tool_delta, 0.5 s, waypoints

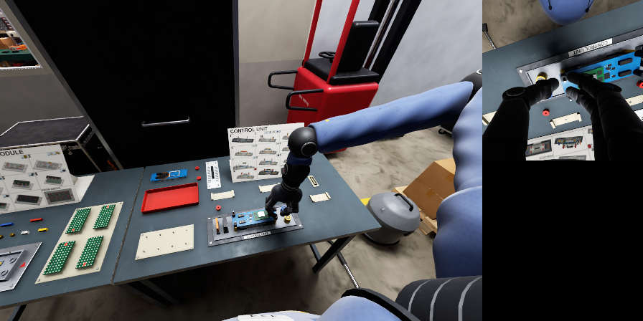R 155 667 394, -7 100 2, -98 -7 16, 12, tips 0 -18 176, 15 17 178, -15 17 178. Base. Head -12 43. Camera 778, 0 68 73, 100 0 0

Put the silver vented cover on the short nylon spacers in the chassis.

R435594481502501490514t500492500i500507500m500507500 B500500500 E499500
